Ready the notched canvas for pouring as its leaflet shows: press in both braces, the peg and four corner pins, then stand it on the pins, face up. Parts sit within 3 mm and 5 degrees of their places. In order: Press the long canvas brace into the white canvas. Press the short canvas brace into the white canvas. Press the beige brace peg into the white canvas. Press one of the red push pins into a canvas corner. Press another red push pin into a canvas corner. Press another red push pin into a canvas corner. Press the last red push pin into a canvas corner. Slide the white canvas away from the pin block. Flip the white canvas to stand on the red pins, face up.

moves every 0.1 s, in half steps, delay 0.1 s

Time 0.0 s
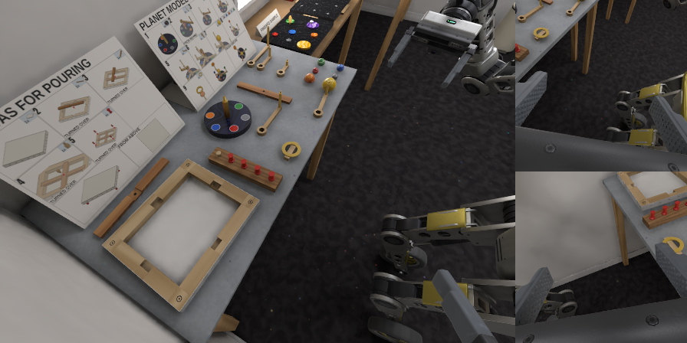C558 R585588366441546434426501567110e664618401 L560575257516553583598503479110e578610190

hold
B502500496
B506500484
B512500469
B518499455
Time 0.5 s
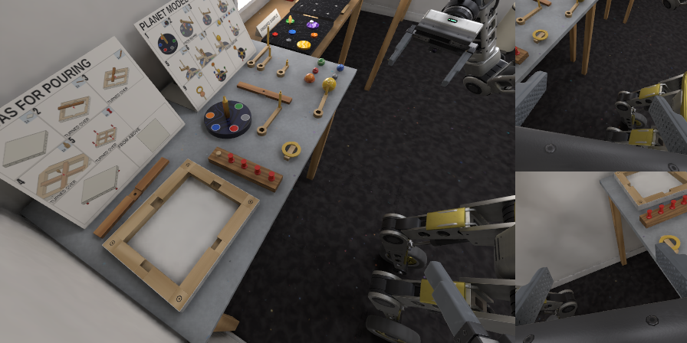C558 R586588369439546435428501569110e665618401 L557575260519553583597504476110e575610192

R501500503 L498500504 B523499444
B527498435
B529498430
B529498429
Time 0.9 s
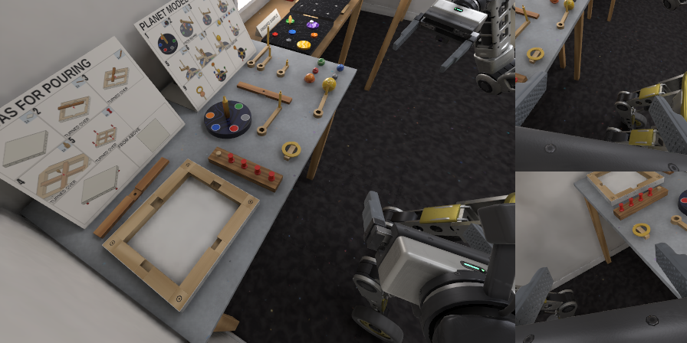C558 R592588384428546447441501581110e675618402 L545575282533553578591503459110e552610209

B527499431
B525499437
B521499447
B516499459
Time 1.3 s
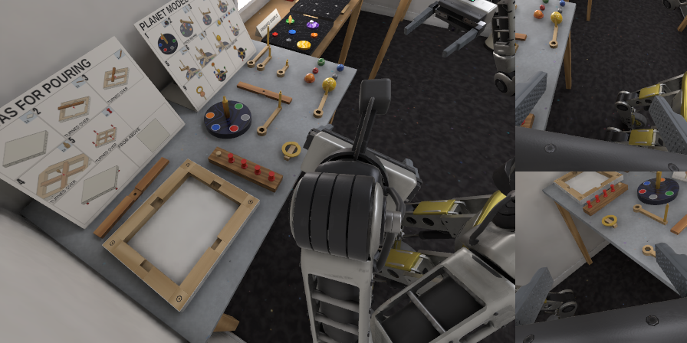C558 R602588399419546462458501591110e687618400 L536575309548553570581503442110e528610237

L501500498 B511499473
R499500497 B505500488
L499500497 B507500498
B518500501
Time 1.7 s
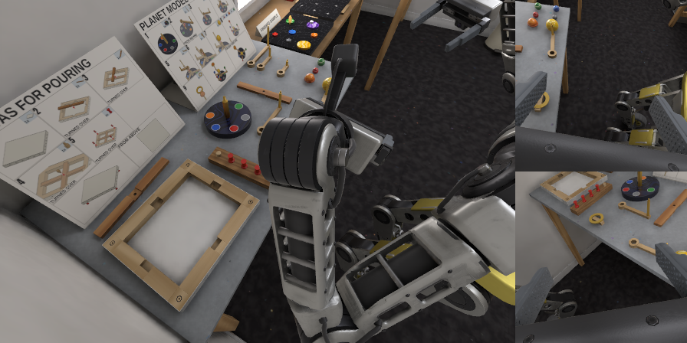C558 R607588404417546468464501593110e693618399 L534576319553553566577503436110e519610251

B534500501
B547500501
B555500501
B560500500
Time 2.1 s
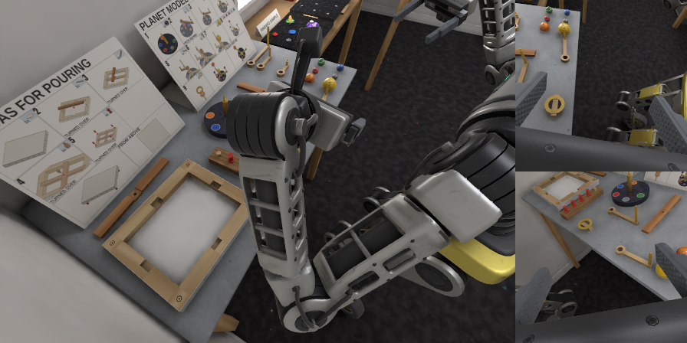C558 R597588416417546468464501593110e685618409 L524575331552553567577503437110e512610260

B560500500
B556500501
B548500501
B537500500
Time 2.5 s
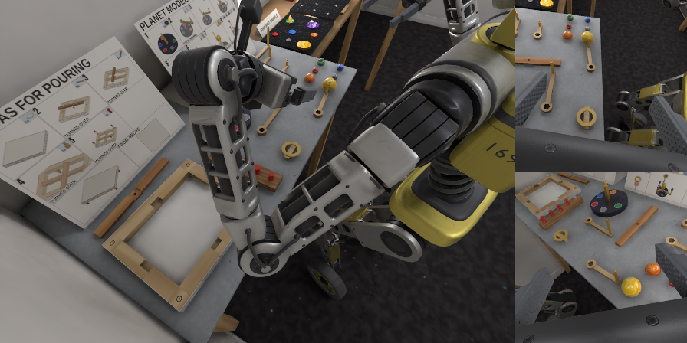C558 R580588436417546467464501593110e668618429 L509576350552553567577503437110e496610280

B524500500
R501498498
hold
hold
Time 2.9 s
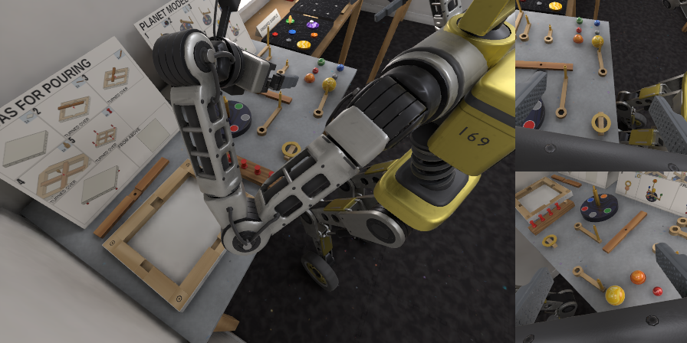C558 R575588443417546467464501593110e661618438 L503576357552553567577503437110e489610289

hold
hold
hold
hold
hold
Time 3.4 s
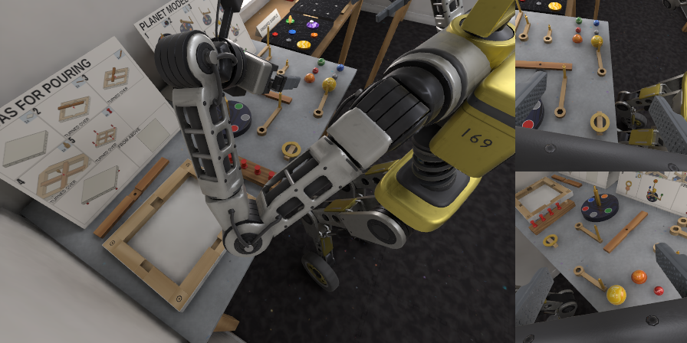C558 R575588442417546468464501593110e661618438 L504575357552553567577503437110e489610288

L498500504498498499500
L494500506496496495500
L490502510493494492500e494498511
L485504515490492490500e492498514
L482504520485490485500e489494512
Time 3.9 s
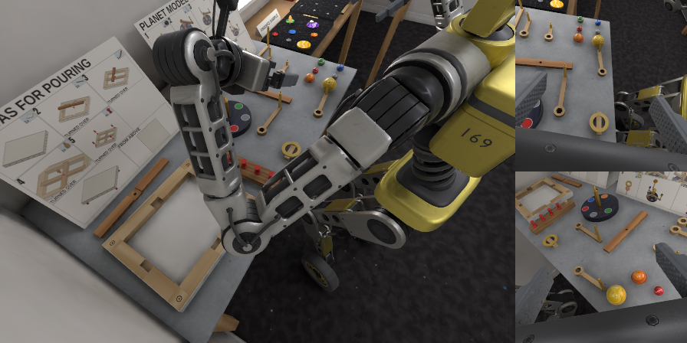C558 R575588443417546468464501593110e661618438 L502576358552553567579499439110e488609289

L479506525482486483500e487490511
L475510529478482481500e487490516
L471512532477478480500e485488519
L469514536473476478500e484488521
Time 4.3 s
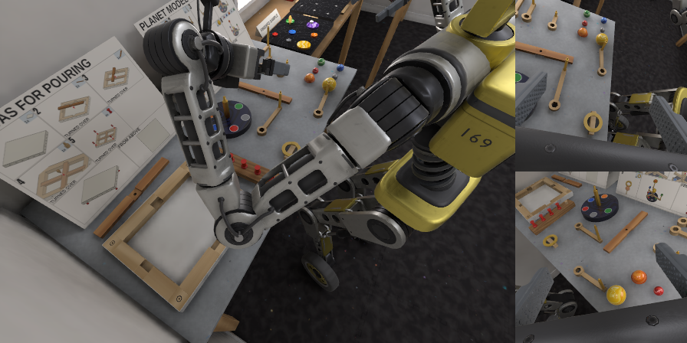C558 R575588443417546468464501593110e661618438 L498577363552556564584481448110e486607292

L465518538470474476500e482482520
L462522541465470476500e482480520
L457528540463464475500e482478520
L455532541461460476500e483476518
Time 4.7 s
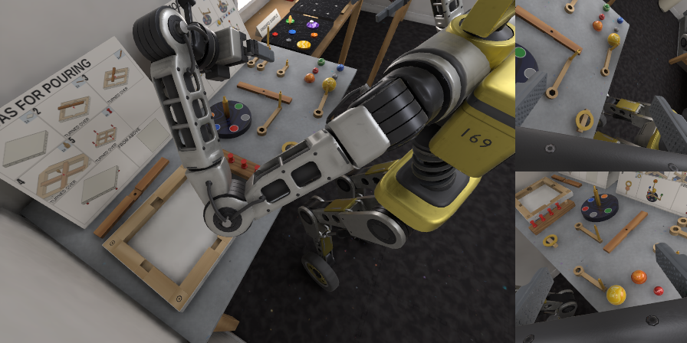C558 R575588443417546468464501593110e661618438 L490581371550562561586457473110e482603297

L451538539457458479500e483472518
L447542535454454479500e483470518
L443546528453448481500e484470516
L438548521454444484500e486468513
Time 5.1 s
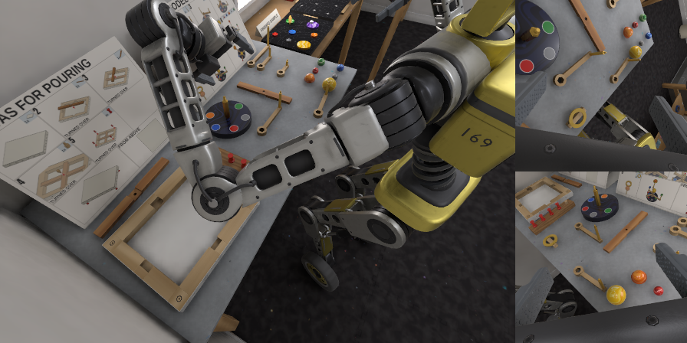C558 R575588443417546468464501593110e661618438 L480589380543572554579441516110e478597301

L433550514454442488500e487466511
L429552504455438491500e487464511
L425552495455436494500e489464508
L423548483456434497500e490464506
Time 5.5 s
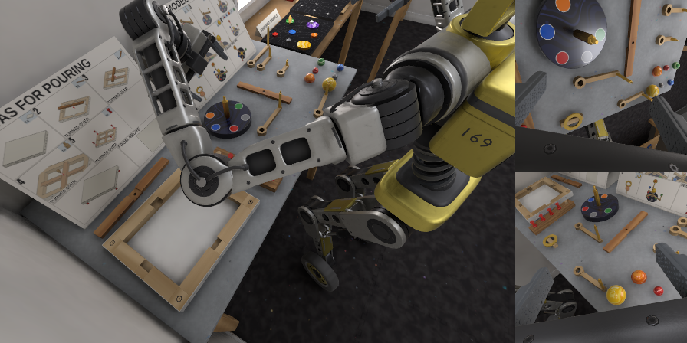C558 R575588443417546468464501593110e661618438 L466600383530586542554448566110e475590304

L420544472458432502500e492468507
L418540462460430506500e494468503
L419536453464430508500e495468502
L420530442466432511500e496470500
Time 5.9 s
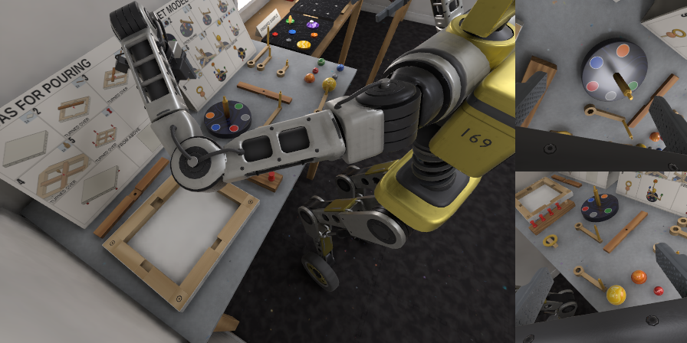C558 R575588443417546468464501593110e661618438 L448610378514596524511475596110e473583306

L423522437468434512500e497468496
L426516432472436514500e498470495
L432510428474440518500e499476493
L439506428477444517500e499476493
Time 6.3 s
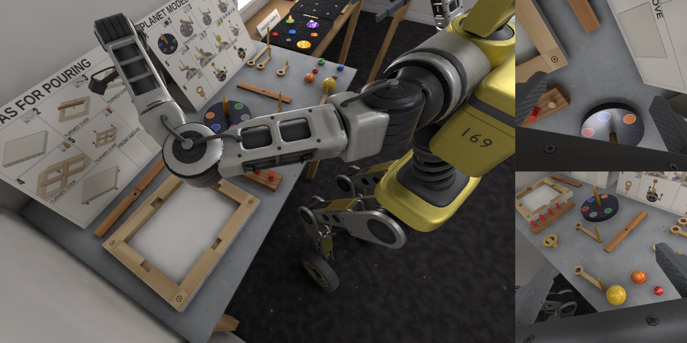C558 R575588443417546468464501593110e661618438 L431615364498600503463497593110e472576305

L445502429480448516500e501482494
Re500500500 L452498433481454517500e501484494
L459496437484460516500e499486493
Re500500500 L465494444487464516500e501486494
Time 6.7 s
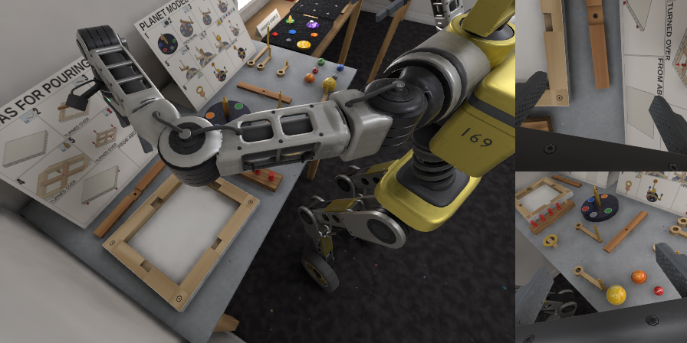C558 R575588443417546468464501593110e661618438 L419616349488598484430503571110e473572304

L473494453489470512500e501488498
L480494462491478509500e501492498
L486496472493484508500e503494495
L492498482496490507500
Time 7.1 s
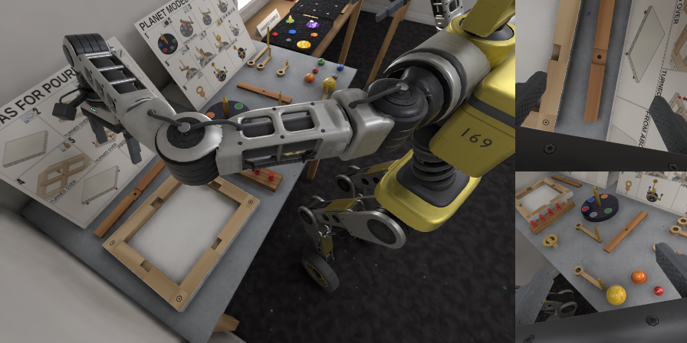C558 R575588443417546468464501593110e661618438 L413615338484595473415501553110e473570303

L495498493
hold
L500500500
hold
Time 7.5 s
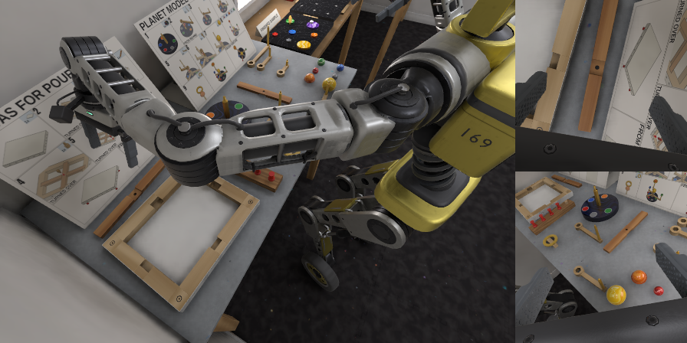C558 R575588443417546468464501593110e661618438 L411614336483594471413499549110e473569302

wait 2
L500504500
L500512500498500499460
L500532500
L502552501500498500460
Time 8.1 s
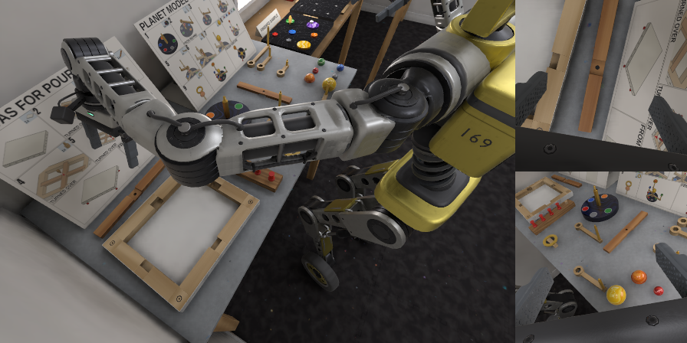C558 R575588443417546468464501593110e661618438 L411615336483594470413500549095e473570303

L503568499502498501472
L501576498
L500574500
L500562500
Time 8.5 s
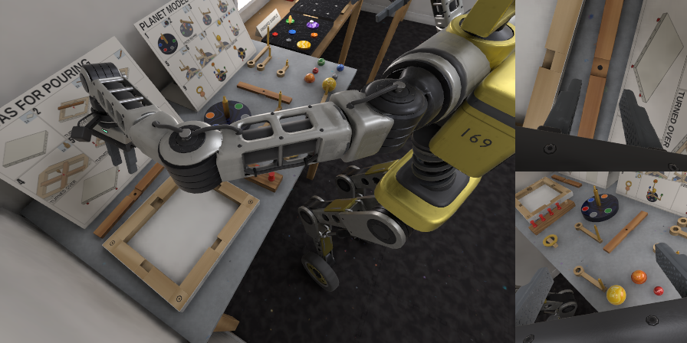C558 R575588443417546468464501593110e661618438 L412629336483594470413500549042e473574302

L500542500
L500526500
hold
L500504500
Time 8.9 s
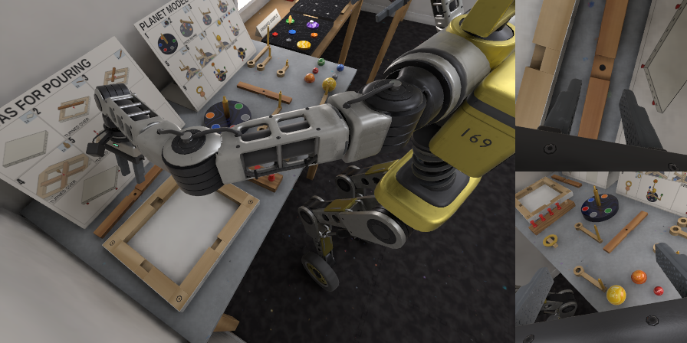C558 R575588443417546468464501593110e661618438 L412639336483594470413500549042e473577303

L500500500
hold
L500500500
L500510500501500498500
L500522500
